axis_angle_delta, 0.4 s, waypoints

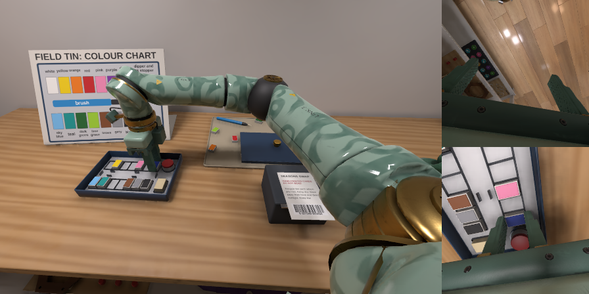R 614 -204 26, 0 -1 -100, 64 -77 1, 29. L 338 308 105, -2 0 -100, 0 100 0, 110. Base. Head -46 37. Camera 221 -62 369, 55 -57 -61, -72 -69 0

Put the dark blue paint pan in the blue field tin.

right position: 0.0 0.0 -0.2; rotation: 0.72 -0.69 -0.05 0.5; gripper: 4.4
left position: 0.0 0.0 0.0
base: 0.0 0.0 0.0
